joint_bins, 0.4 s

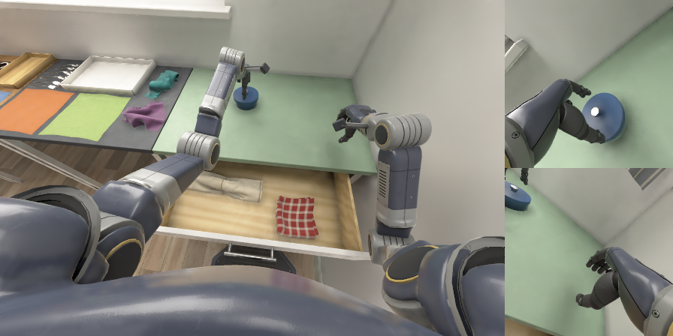R joints 49 35 -48 116 20 -85 15, 526 -243 938, 26 0 -97, 97 0 26, 60, tips 15 9 124, 21 84 125, 4 84 125, -12 84 122, -27 87 109. L joints -7 65 -3 37 -5 -56 11, 777 119 891, 16 0 -99, -99 0 -16, 87, tips 15 4 125, 23 -96 127, 7 -99 125, -10 -40 66, -21 -39 60. Torso joints 521. Base. Head 7 60. Camera 100 7 1365, 49 6 -87, 12 -99 0

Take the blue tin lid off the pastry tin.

128 128 128 128 128 128 128 159 128 128 128 128 128 128 128 128 128 128 128 128 128 128 128 128 135 128 109 129 136 128 164 128 117 128 128 137 128 128 135 128 128 128 128 128 128 128 128 128 128 128 128 128
